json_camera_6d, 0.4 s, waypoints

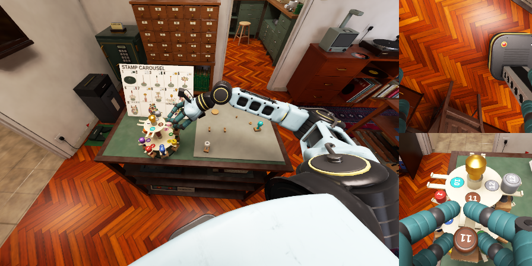R -107 -53 537, -82 36 45, -2 -79 61, 2, tips 19 -12 128, 19 6 127, -19 18 131, -19 -18 131. L -509 179 143, 0 61 79, 90 -34 27, 112, tips 19 66 131, 19 -66 131, -19 -66 131, -19 66 131. Base. Head -26 52. Camera 622, 0 -61 -79
{"right": {"position": [-0.107, -0.053, 0.537], "rotation": [-0.576, -0.489, -0.655, -0.019, -0.793, 0.609], "gripper": 0.002, "thumb": [0.019, -0.012, 0.128], "index": [0.019, 0.006, 0.127], "middle": [-0.019, 0.018, 0.131], "ring": [-0.019, -0.018, 0.131]}, "left": {"position": [-0.509, 0.179, 0.143], "rotation": [-0.434, -0.713, 0.551, 0.901, -0.342, 0.267], "gripper": 0.112, "thumb": [0.019, 0.066, 0.131], "index": [0.019, -0.066, 0.131], "middle": [-0.019, -0.066, 0.131], "ring": [-0.019, 0.066, 0.131]}, "base": [0.000, 0.000, 0.000], "head": [-0.451, 0.916]}

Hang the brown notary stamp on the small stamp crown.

{"right": {"position": [-0.112, -0.055, 0.539], "rotation": [-0.576, -0.481, -0.661, -0.036, -0.793, 0.608], "gripper": 0.002, "thumb": [0.019, -0.012, 0.128], "index": [0.019, 0.006, 0.127], "middle": [-0.019, 0.006, 0.127], "ring": [-0.019, -0.006, 0.127]}, "left": {"position": [-0.509, 0.179, 0.144], "rotation": [-0.434, -0.712, 0.551, 0.901, -0.343, 0.266], "gripper": 0.112, "thumb": [0.019, 0.066, 0.131], "index": [0.019, -0.066, 0.131], "middle": [-0.019, -0.066, 0.131], "ring": [-0.019, 0.066, 0.131]}, "base": [0.000, 0.000, 0.000], "head": [-0.450, 0.915]}
